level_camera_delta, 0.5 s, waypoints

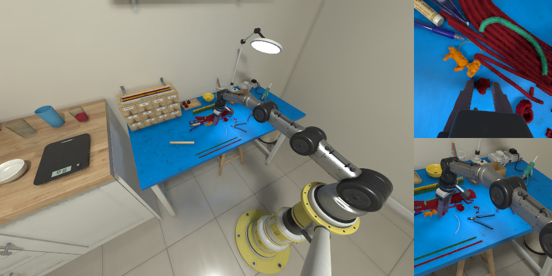R 65 650 740, -10 99 13, 60 -4 80, 29. Camera 1405, 0 74 67, 100 0 0

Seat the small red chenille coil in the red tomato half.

R501500500500500500489
